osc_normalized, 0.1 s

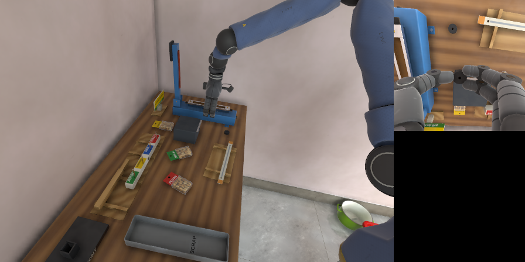R 428 -809 129, 2 0 -100, 40 92 1, 15, tips 0 -22 158, 15 15 160, -15 17 160. Base. Camera 683 -2 679, -19 -76 -62, -98 18 7

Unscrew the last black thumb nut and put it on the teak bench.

[-0.045, 0.001, -0.135, 0.000, 0.000, 0.000, 0.99, 0.000, 0.000, 0.000, 0.000, 0.000, 0.000, 0.000, 0.000, 0.000, 0.000, 0.000, 0.000]
